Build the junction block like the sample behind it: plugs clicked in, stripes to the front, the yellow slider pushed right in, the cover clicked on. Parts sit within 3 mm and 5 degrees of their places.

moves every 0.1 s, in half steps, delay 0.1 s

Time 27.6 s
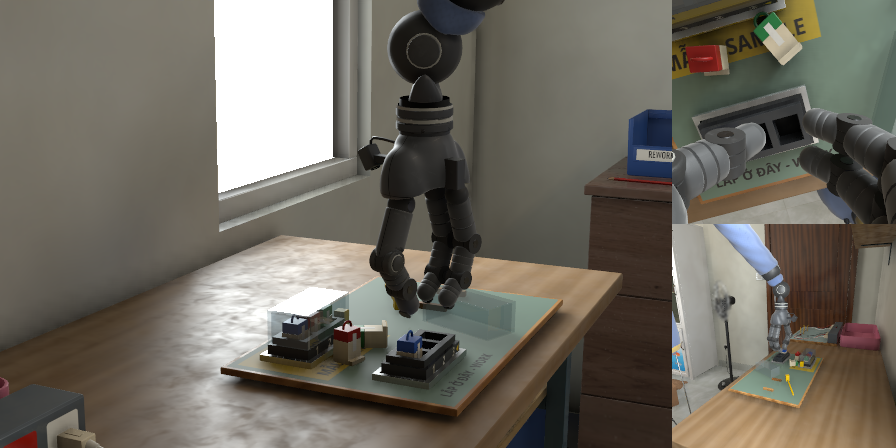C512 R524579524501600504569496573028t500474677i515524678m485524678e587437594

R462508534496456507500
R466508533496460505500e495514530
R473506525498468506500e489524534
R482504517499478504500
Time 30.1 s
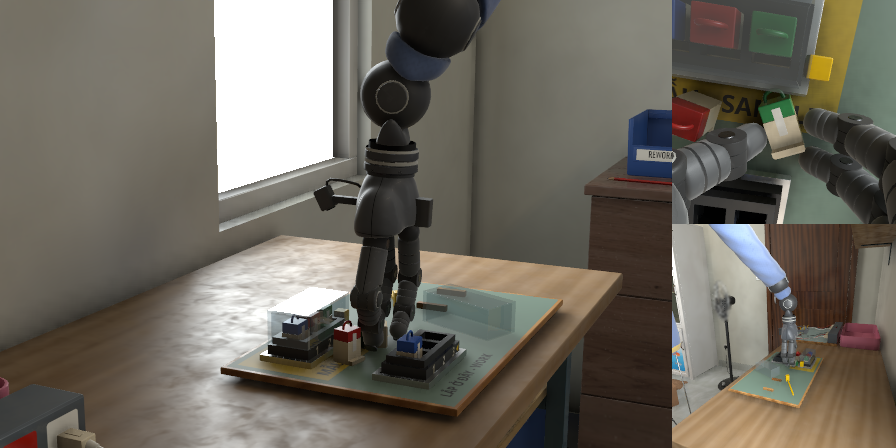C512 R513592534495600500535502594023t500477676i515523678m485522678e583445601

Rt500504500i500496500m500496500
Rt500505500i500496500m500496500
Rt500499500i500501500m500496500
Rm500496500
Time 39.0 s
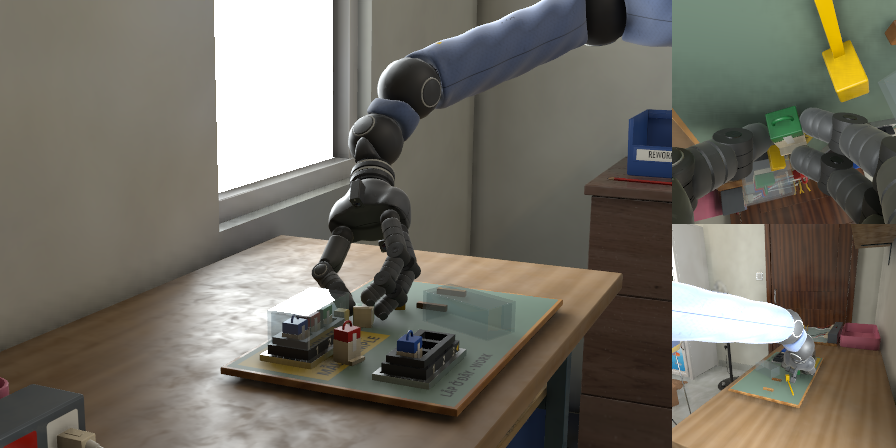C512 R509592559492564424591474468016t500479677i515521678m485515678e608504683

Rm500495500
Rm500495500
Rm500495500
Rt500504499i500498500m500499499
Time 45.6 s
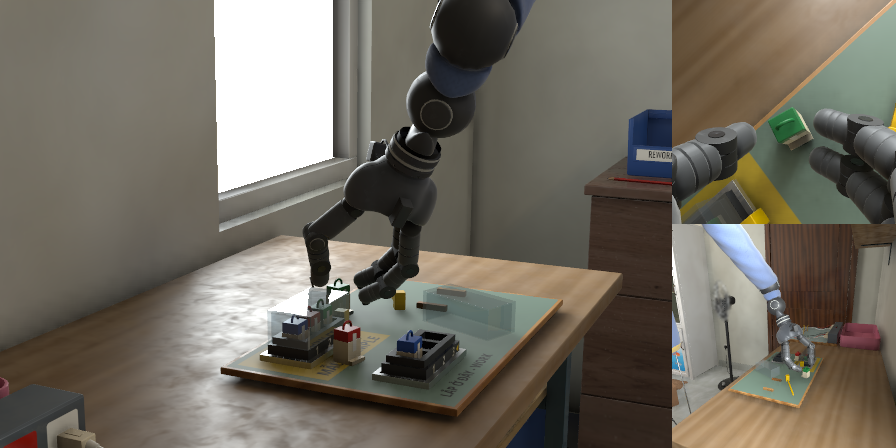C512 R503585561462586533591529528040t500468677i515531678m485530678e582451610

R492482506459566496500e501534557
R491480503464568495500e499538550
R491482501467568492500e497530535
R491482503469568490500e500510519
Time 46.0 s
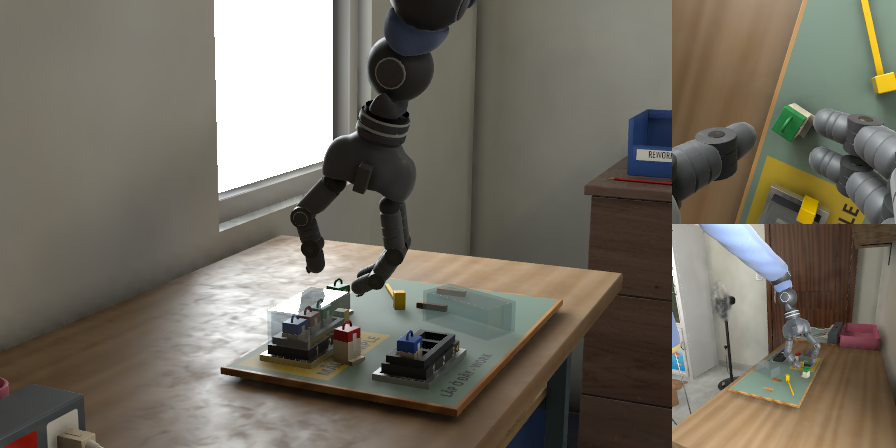C512 R502582562477595521592528474040t500468677i515531678m485530678e582457622

R491482503473568487500e499516516
R492482504475568486500e496528520
R494488505479558487500e497516510
R495488503485546489500e499504502
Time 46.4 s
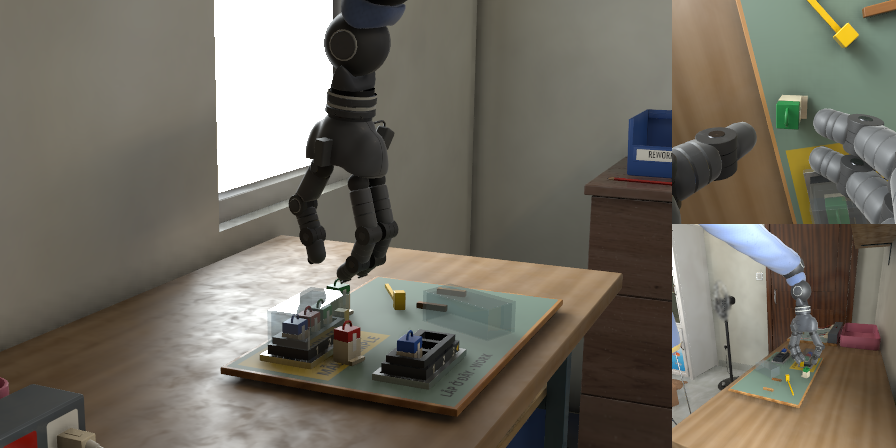C512 R500578563492599508569511429040t500468677i515531678m485530678e583460627

R496490499490530493500e497508501
R499492497493518496500
R500496500497510497500
hold
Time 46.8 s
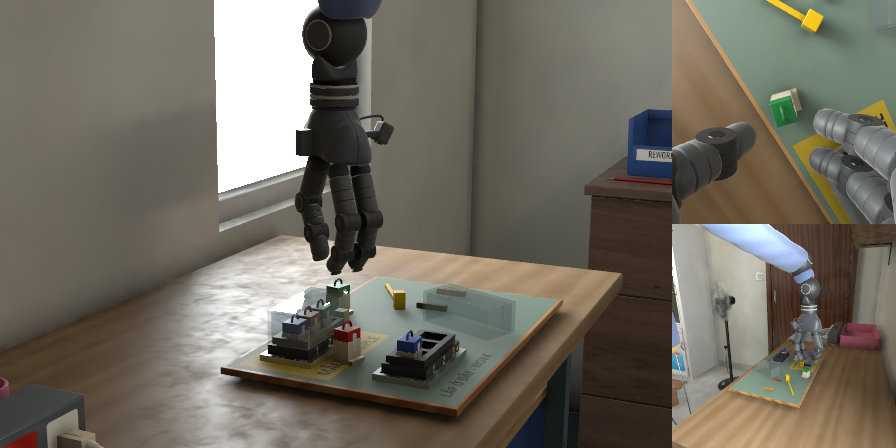C512 R499577563499600500550501413040t500468677i515531678m485530678e583461628

hold
hold
R503504497t500505500i500495500m500496500
R503512499501498503500t500506500i500494500m500495500
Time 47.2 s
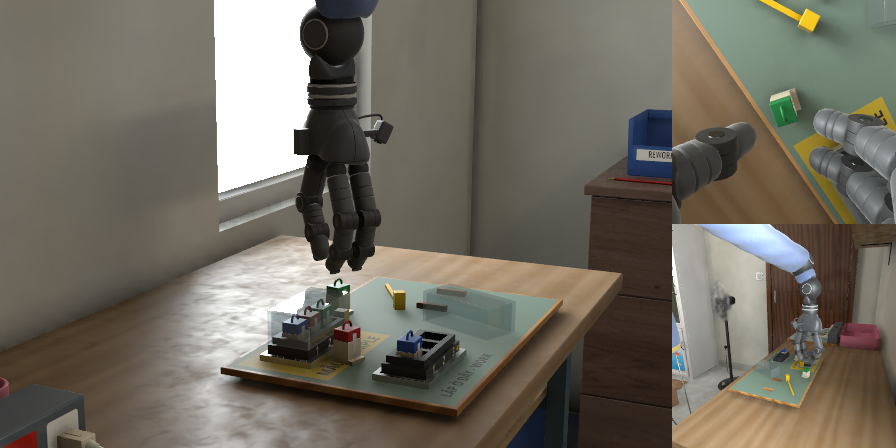C512 R499577563500600500548500412040t500468677i515531678m485530678e583461628

R503526499m500495500
R501532498t500501500i500499500m500499500
R501534498t500504499i500497499m500497499
R501528498t500502500i500498500m500497500
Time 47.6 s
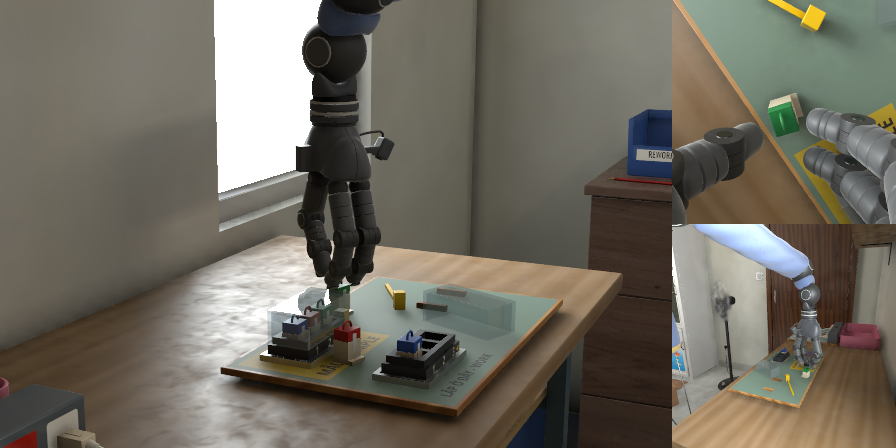C512 R499583563499600500549501413030t500474677i515526678m485526678e582464629

R503520499t500503499i500497499m500498499
R503512499t500505498i500496499m500496499
Rt500499500i500499500m500499500
Rt500499501
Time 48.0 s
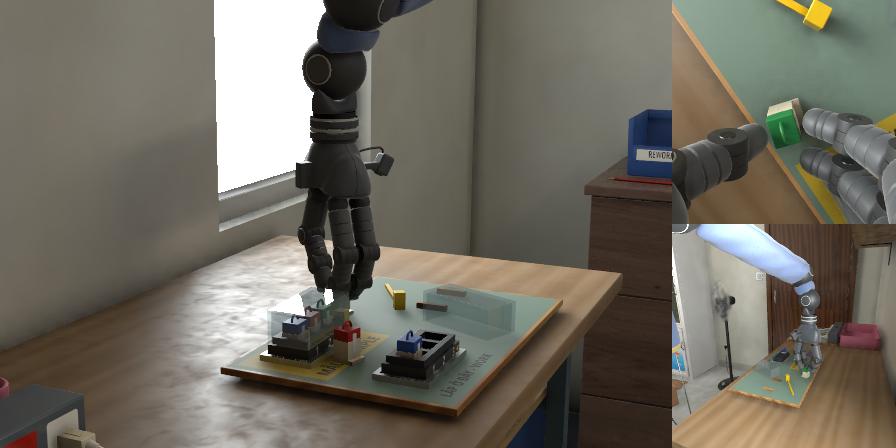C512 R500587563499600500549501413022t500478675i515522677m485523677e581467629

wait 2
Rt500504500i500496500m500497500
Rt500505500m500496500
Rt500505500i500495500
Rt500505500i500495500m500496500
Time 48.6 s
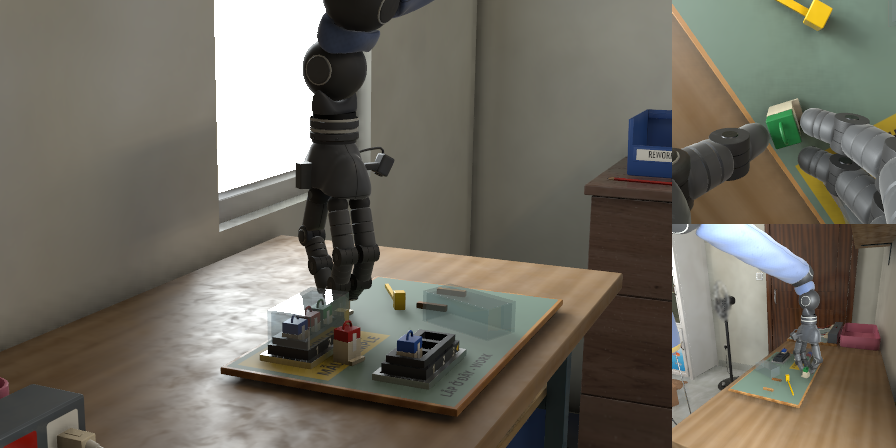C512 R500587563499600500549501413019t500479677i515520678m485521678e581467629

Rt500505500i500495500m500496500
Rt500501500i500501500m500496501
Rt500500499m500496500
Ri500500499m500495500
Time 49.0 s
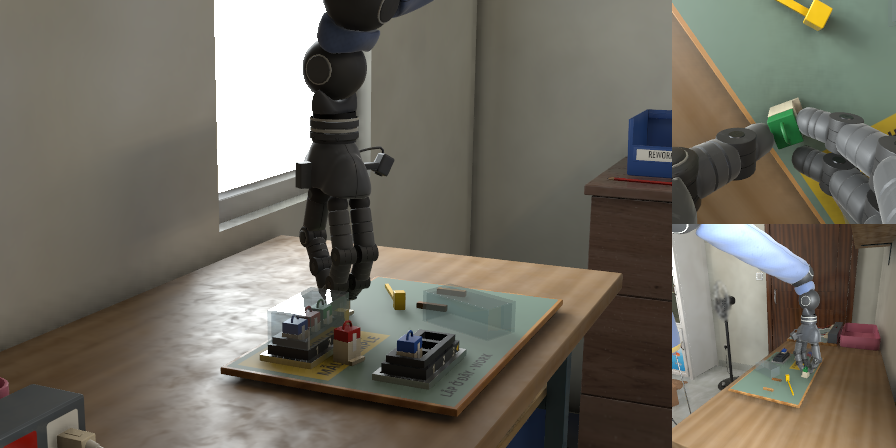C512 R500587563499600500549501413013t500482677i515518679m485517678e581467629

Rm500494500
Ri500499500
Rm500495500
Rt500501500i500499500m500499500
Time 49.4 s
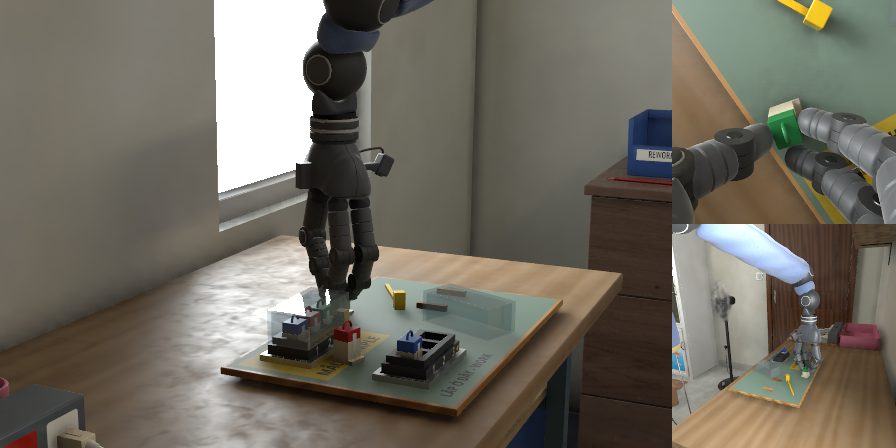C512 R500587563499600500549501413012t500481676i515519678m485511678e581467629

Rt500504499i500496499m500498499
Rt500507498i500494498m500497498
Rt500507497m500496497
R501492498t500507497i500493497m500496498
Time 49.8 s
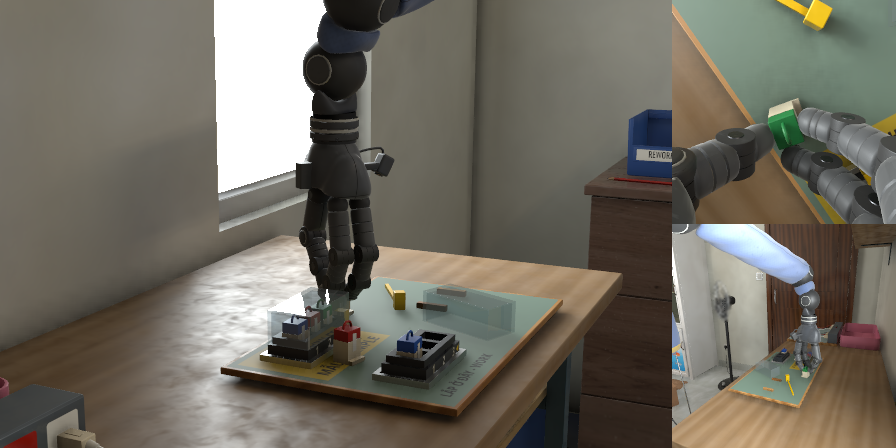C512 R500587563499600500549501413008t500483676i515519678m485508677e581467629

R501484496t500506498i500492497
R504472493
R511464487500498500500
R520462471501496498500e503476484
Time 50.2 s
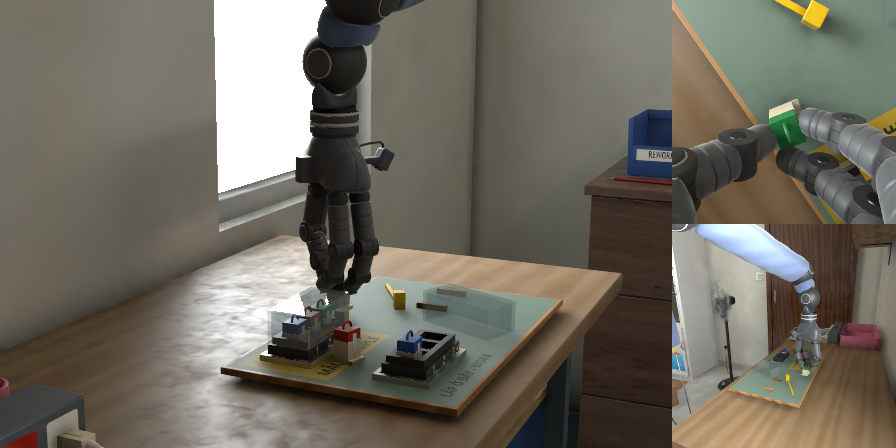C512 R500584563499600500549501413005t500484676i515519678m485505676e581466629

R530464453499494497500
R541474431499490496500
R549486417499488496500
R557494407497488495500
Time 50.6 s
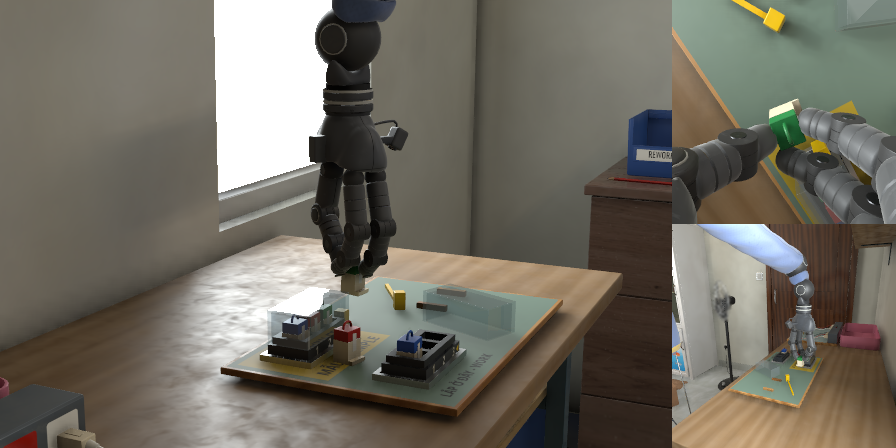C512 R505578554501600500553499415005t500484676i515519678m485505676e582461626

R559496407497488497500e489500463
R558500409497486497500e488500458
R553500412497488495500
R544502428497490495500
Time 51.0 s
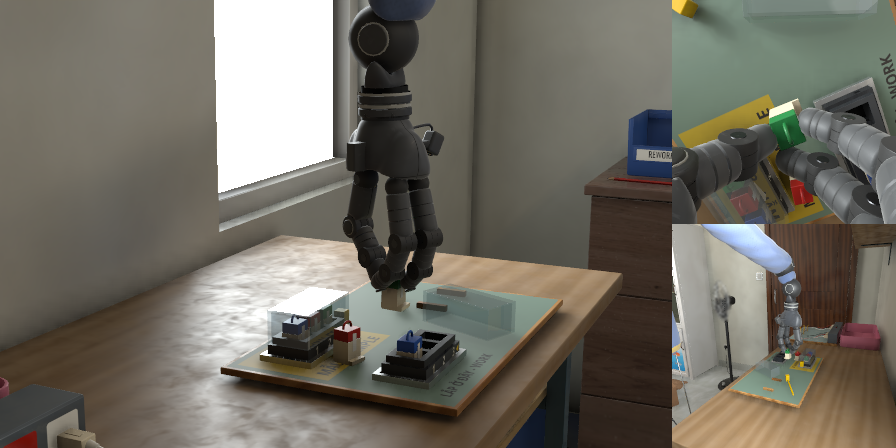C512 R517577535503600499561497421005t500484676i515519678m485505676e580459618

R534504446499492497500
R524504465
R512504481498498499500
hold
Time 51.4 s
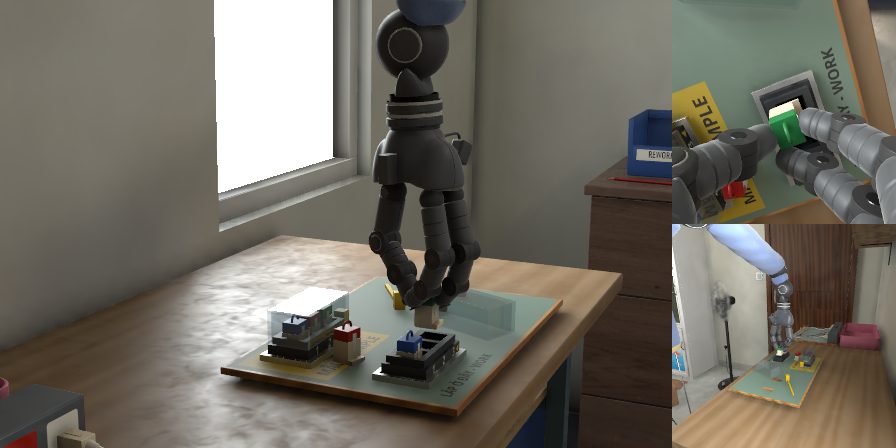C512 R524578523505600498565495424005t500484676i515519678m485505676e578460612

hold
R501498498
hold
Rt500506498i500490497m500498499
R504500501497502501500t500510496i500487496m500495498
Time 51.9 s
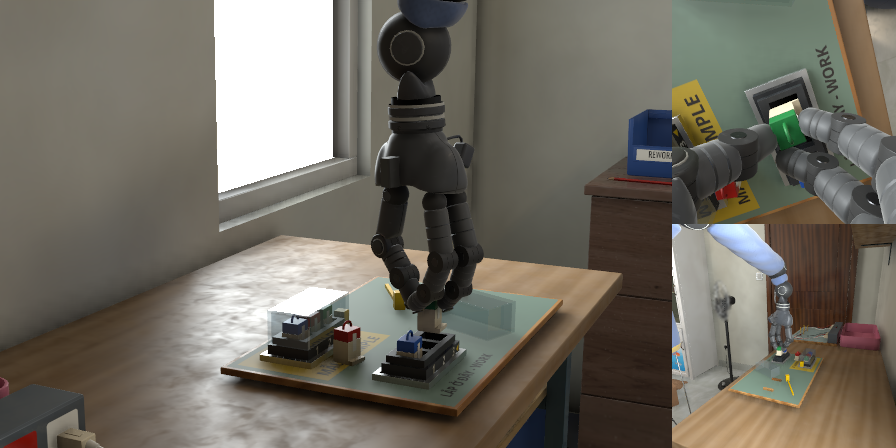C512 R524579522505600497565494424005t500484676i515519678m485505676e578461612

R506504502497504503500
R503508503497504501500t500511496i500487495
R503508499i500486495
R501508498
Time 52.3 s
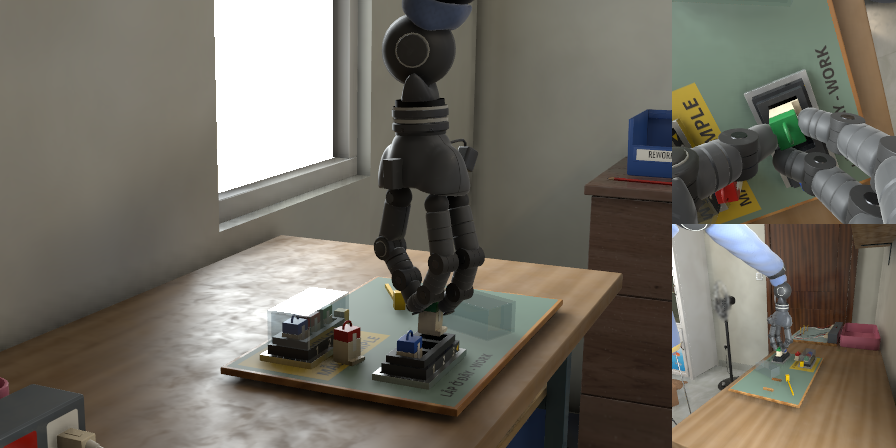C512 R525580523504600495564494423004t500485676i515519678m485503675e578463615

R501508496
R503508499
R503508499
R501508498
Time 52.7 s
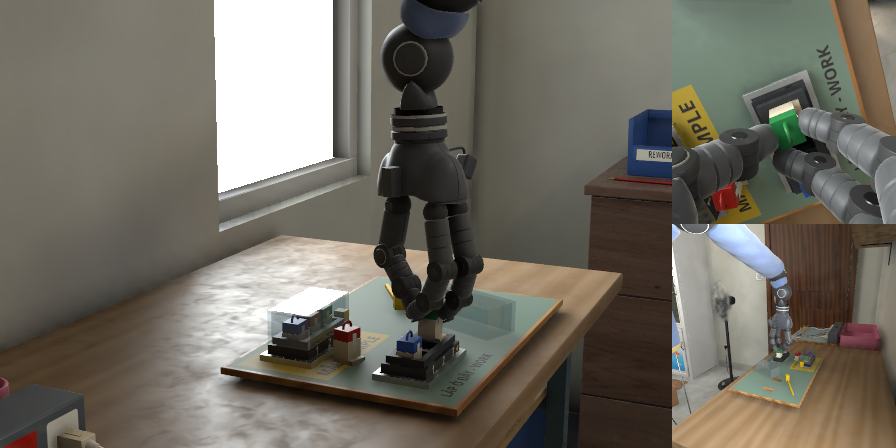C512 R525582523504600495564494423003t500485676i515519678m485503675e577464615

R501508496
R501510496
R503512499
R503512499
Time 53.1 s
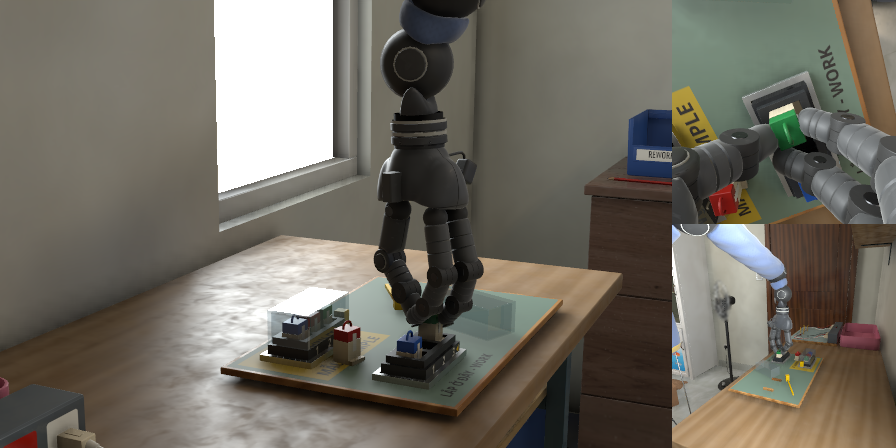C512 R525583523504600495564494423003t500485676i515518678m485503675e577465615

hold
hold
R501498498
hold
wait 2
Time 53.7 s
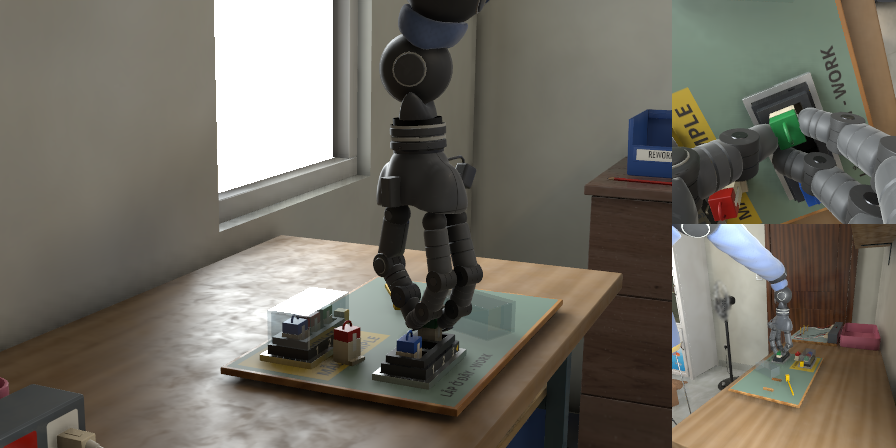C512 R525585523505600495564493423003t500485676i515519678m485502675e577466615

Rt500509497i500488496m500498500
Rt500504499i500495499m500499500
Rt500499500i500501500m500501500
Rt500498500i500502500m500502500
Rt500497500i500503500m500503500
Rt500496500i500504500m500505500
Rt500495500i500504499m500515501
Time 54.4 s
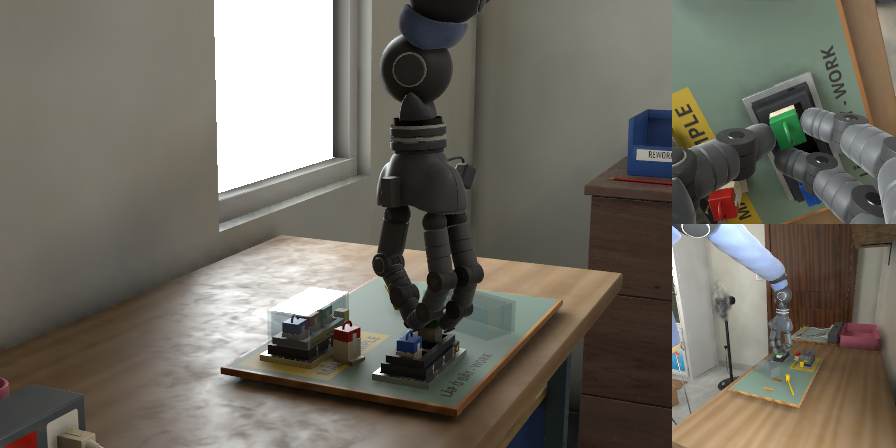C512 R525585523504600495564494423009t500482676i515521679m485505675e577466615

Rt500497500i500502499m500515502
Rt500498500i500498499
Ri500497500m500506502
hold
